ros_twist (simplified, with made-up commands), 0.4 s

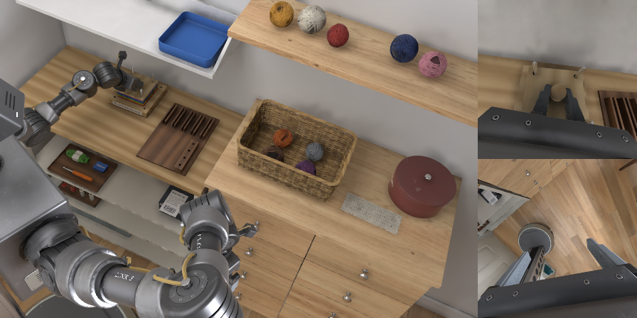R 327 -413 338, 0 0 -100, 0 -100 0, 110. L 706 442 86, 69 18 -70, 26 -97 0, 26. Base. Camera -32 -734 1415, 47 39 -79, 72 -68 9

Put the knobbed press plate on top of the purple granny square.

right_twist: {linear: {x: 0.000, y: 0.000, z: 0.000}, angular: {x: 0.00, y: 0.00, z: 0.00}}
right_gripper: {position: 0.110}
left_twist: {linear: {x: 0.000, y: 0.000, z: 0.001}, angular: {x: -0.01, y: 0.02, z: 0.00}}
left_gripper: {position: 0.042}
cmd_vel: {linear: {x: 0.000, y: 0.000}, angular: {z: 0.000}}
